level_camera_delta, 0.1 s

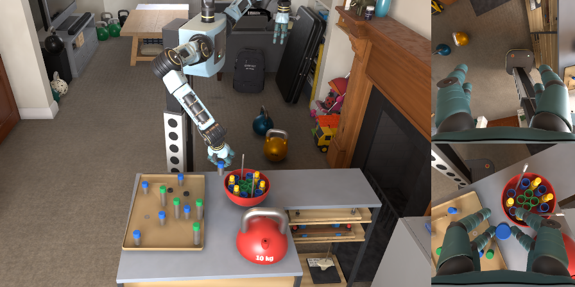R 44 916 1238, 17 88 44, 93 0 -36, 38, tips 19 -27 131, 19 27 131, -19 20 132, -19 -19 133. L 354 612 1927, 0 100 0, -30 0 -96, 112, tips 19 66 131, 19 -66 131, -19 -66 131, -19 66 131. Base. Camera 1158, 1 56 83, 100 -2 0

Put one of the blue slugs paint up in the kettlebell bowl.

R566485525501537499500t500499500i500500500m500488496r500510497 L500500500500500500500 B500500500
